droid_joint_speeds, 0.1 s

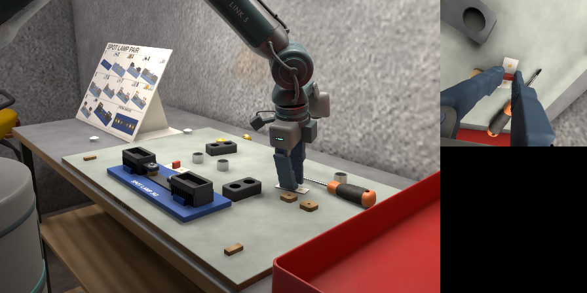R joints 34 46 88 15 38 31, 598 -329 35, 21 5 -98, 95 24 22, 19. Torso joints 133. Base. Camera -69 -811 362, 65 69 -30, 73 -68 0

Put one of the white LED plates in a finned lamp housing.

[-0.01, 0.01, 0.01, 0.00, 0.00, 0.01, 0.84, 0.000, 0.000, 0.000, 0.00]
